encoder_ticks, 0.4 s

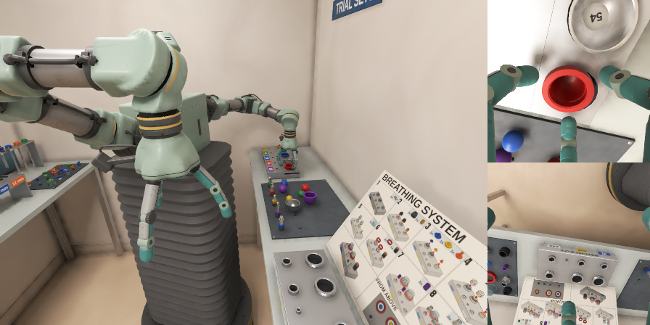R joints 5 121 3 110 -91 105 76, 330 -462 337, 0 0 -100, 0 100 0, 142, tips 0 -82 147, 71 41 147, -71 41 147. L joints 58 79 -70 110 -130 97 70, 382 451 52, 0 0 -100, 38 92 0, 66, tips 0 41 147, 35 -20 146, -36 -21 147. Torso joints 365. Base. Camera 558 -761 583, -31 87 -39, 95 31 -5
2099,3426,2083,3302,1014,3237,2912,142,0,-82,147,71,41,147,-71,41,147,2707,2941,1248,3304,574,3154,2839,66,0,41,147,35,-20,146,-36,-21,147,365,0,0,2048

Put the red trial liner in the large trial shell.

2099,3426,2084,3301,1014,3237,2912,142,0,-82,147,71,41,147,-71,41,147,2699,2940,1246,3303,573,3143,2846,61,0,37,147,31,-18,147,-32,-19,147,365,0,0,2048
